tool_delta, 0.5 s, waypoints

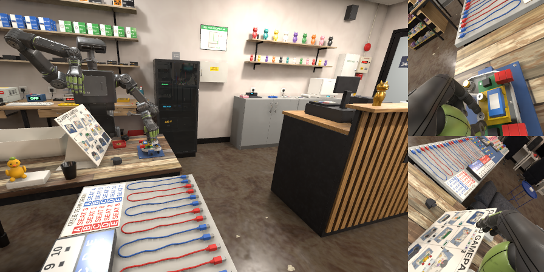R -710 137 1131, 0 100 0, 41 0 -91, 96, tips 15 -12 123, 21 106 124, 4 106 125, -13 107 122, -28 104 102. L -329 439 1152, 0 100 1, -66 -1 75, 3, tips 15 -35 124, 16 -61 124, 7 -44 73, -10 -40 64, -22 -39 58. Base. Camera 1244, 1 32 95, 100 -4 0

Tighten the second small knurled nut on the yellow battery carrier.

R501499500500500500500 L501499500500499567497t502485496i502513496m500500495r500500494l501499496 B500500500
